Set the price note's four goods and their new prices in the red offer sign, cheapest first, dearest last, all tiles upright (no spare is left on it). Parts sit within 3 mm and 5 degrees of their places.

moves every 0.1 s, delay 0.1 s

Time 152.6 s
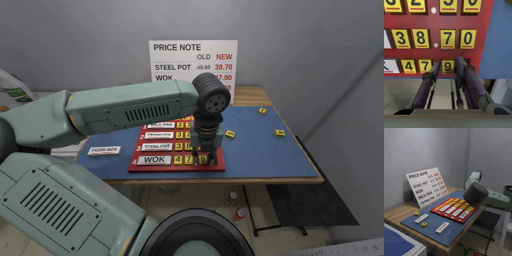C546 R507604313500600500600500500037e422546282 E504546

R483475515500486500500
R470476526500477500500
R459483535500471500500
R452491541500469500500
R449497544500468500500
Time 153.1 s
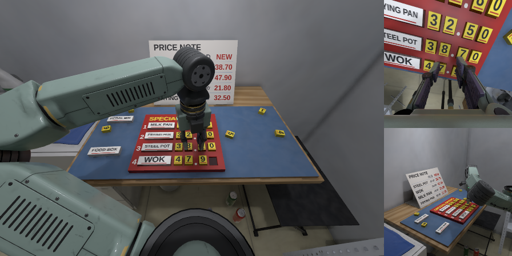C546 R496594323500600500596499528037e420543274 E504546

R449499544500468501500e495510499
R448500544500467501500e495515506
R450501544501468501500e498509507
R449501544501468501500e503500508
R450501544501468501500
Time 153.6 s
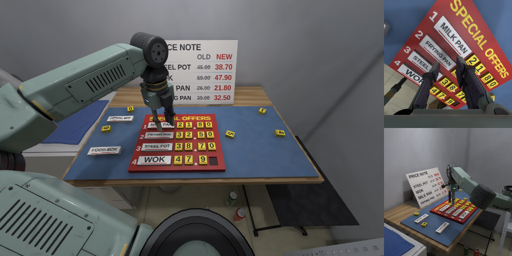C546 R467593348501600500561500580037e419546274 E504546

R450501544501468501500
R449500544501467501500
R449500544500468501500
R449502544500468501500
R449504545501468501500
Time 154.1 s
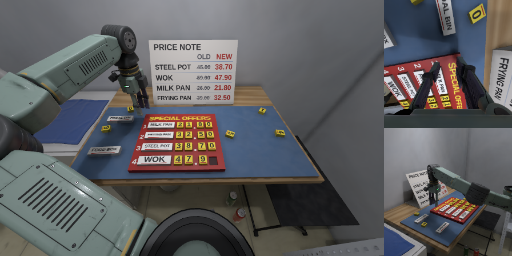C546 R444592368501600499514501599037e422545282 E504546

R454507541501470502500
R462511535501474502500
R476515523501482502500
R488517512
R497516504501498501500
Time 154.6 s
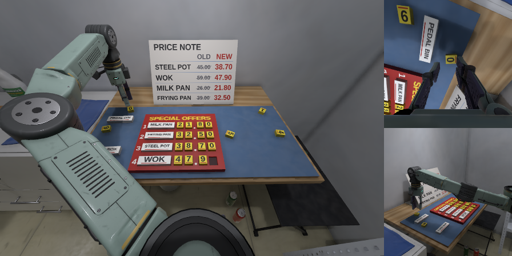C546 R423597387500600499465501594037e430551298 E504546

R501511501
R500507500
hold
hold
hold
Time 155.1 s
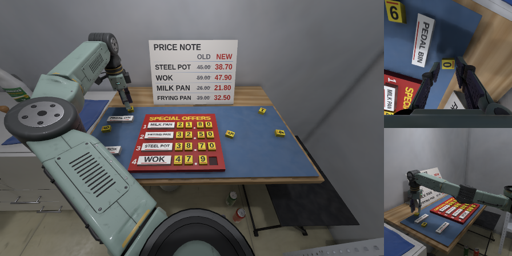C546 R423601387500600500465500594037e429552298 E504546

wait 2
R501505501500500500506
R502511501500501500500
R501515500
R500514500
R500508500
